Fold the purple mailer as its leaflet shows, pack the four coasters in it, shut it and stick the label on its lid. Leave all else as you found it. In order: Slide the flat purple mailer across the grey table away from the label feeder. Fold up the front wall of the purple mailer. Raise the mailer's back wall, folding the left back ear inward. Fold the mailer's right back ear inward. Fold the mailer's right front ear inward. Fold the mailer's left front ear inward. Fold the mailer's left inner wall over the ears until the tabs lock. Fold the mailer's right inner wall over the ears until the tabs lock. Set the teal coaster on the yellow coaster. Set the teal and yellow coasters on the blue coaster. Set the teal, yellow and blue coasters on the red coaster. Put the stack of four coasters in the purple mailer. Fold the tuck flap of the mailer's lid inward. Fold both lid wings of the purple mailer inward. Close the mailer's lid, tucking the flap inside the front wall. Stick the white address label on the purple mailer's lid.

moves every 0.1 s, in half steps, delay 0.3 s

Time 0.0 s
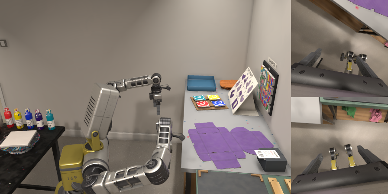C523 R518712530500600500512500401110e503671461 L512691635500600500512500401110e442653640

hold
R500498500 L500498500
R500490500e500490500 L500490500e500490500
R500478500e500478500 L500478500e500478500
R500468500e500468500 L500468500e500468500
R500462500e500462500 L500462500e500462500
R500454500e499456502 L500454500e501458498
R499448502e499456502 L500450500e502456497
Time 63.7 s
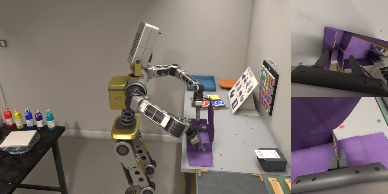C523 R583737586557582492486500401003e530662529 L584720649494590457487456411062e550656732

L498504476502500501500
L499506486510500499495
L500510493515500498500
L501514498517500499497
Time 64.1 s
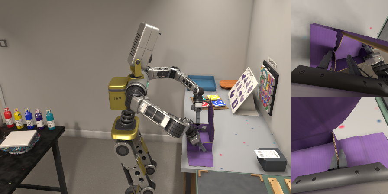C523 R583737586557582492486500401003e530662529 L583721641492584447488446416047e551659730

L502518501517500499500
L503520502518500497496
L503520502521500496500
L502520501525500496497
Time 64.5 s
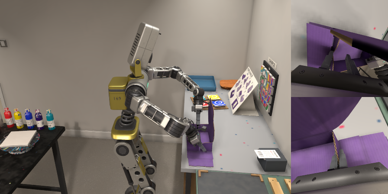C523 R583737586557582492486500401003e530662529 L582723640494590457488457411039e554657725

L502524501528500496500
L503528499528500496500e519488448
L501532498527500498500
L502530497525500496500
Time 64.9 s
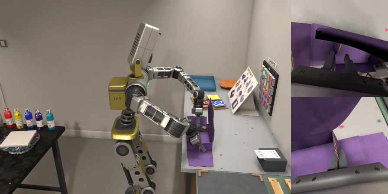C523 R583737586557582492486500401003e530662529 L582728640496596473486473405032e558655717

L501520498515500498500
hold
L502502501
hold
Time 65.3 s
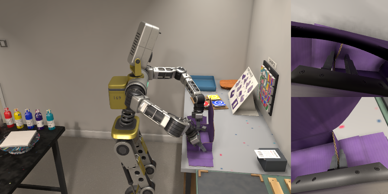C523 R583737586557582492486500401003e530661529 L582734640499600492486492401032e561654707

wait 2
L501502498
L499504497
hold
L500502500
hold
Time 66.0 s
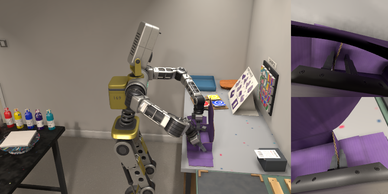C523 R583737586557582492486500401003e530661529 L582734640499600493486493401032e560654707

hold
hold
L493502500506500510500
L486504501512502519500
L481504500513502522500
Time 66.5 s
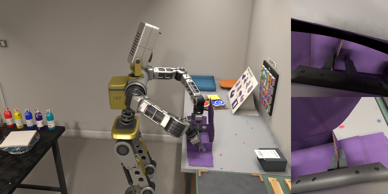C523 R583737586557582492486500401003e530661529 L582734640499600493486493401032e560654708

L478504501512500523500
L473502502510500534500
L465502505508500542500
L464502506507500544500
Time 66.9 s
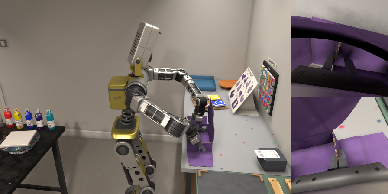C523 R583737586557582492486500401003e530661529 L578735640484599502486499401032e561656702

L469500505505500538500
L483502506503500523500
L496504507502500508494
L502504508
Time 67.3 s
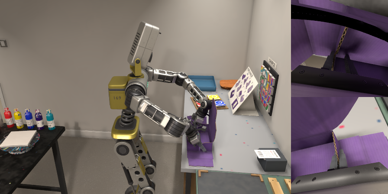C523 R583737586557582492486500401003e530661529 L570735642454589506486500401032e561662696

L504504509500500500492
L504504509
L503504507500500500491
hold
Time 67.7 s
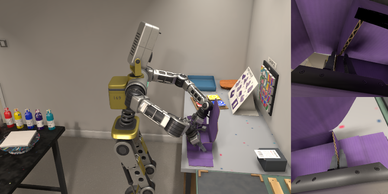C523 R583737586557582492486500401003e530661529 L570735643451587507486500401018e560663697

L503504499
L503510499
L501518498e501502494
L501520498
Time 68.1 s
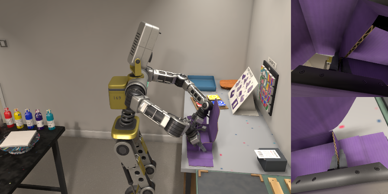C523 R583737586557582492486500401003e530661529 L570736644451587507486500401009e560663697

L502522501
L502526501
L501530503
hold
